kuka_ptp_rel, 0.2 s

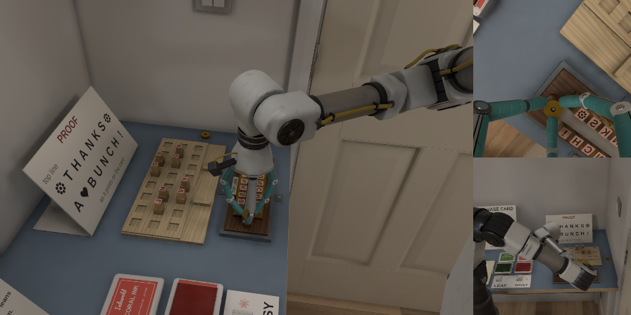R joints 17 55 -49 129 46 -94 116, 379 -258 57, 0 -3 -100, 53 -85 3, 19, tips 0 -14 199, 14 9 199, -15 9 199. Torso joints 488. Base. Camera 138 265 691, 36 -68 -64, -86 -50 5

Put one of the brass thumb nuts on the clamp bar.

PTP_REL {A1 -2.09, A2 -2.55, A3 3.84, A4 -0.88, A5 -0.32, A6 -2.84, A7 20.94}
GRIP(4.4)
